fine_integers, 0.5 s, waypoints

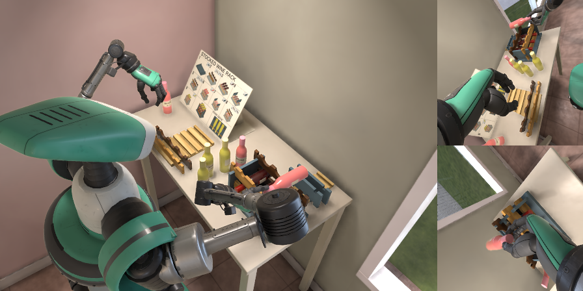R 460 -109 212, 100 -5 9, 7 -31 -95, 14, tips 19 35 124, 23 67 125, 3 61 122, -10 40 66, -21 39 60. L 327 393 319, 0 0 -100, -70 71 0, 26, tips 15 -27 124, 24 -67 125, 6 -67 125, -10 -40 66, -21 -39 59. Base. Camera -63 -580 1093, 41 58 -70, 82 -58 1
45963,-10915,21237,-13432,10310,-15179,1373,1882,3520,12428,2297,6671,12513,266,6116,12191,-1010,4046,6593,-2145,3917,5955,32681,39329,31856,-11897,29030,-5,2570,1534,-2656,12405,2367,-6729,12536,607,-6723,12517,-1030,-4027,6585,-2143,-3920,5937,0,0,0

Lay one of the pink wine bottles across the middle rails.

45969,-10951,19198,-13418,10453,-15182,0,1952,6315,11174,2096,5027,12003,495,4987,11616,-1006,4031,6522,-2117,3921,5965,32672,39321,31880,-11898,29032,-9,2518,1461,-2712,12407,2364,-6753,12532,605,-6754,12513,-943,-3951,6534,-2099,-3856,5854,5,0,-3
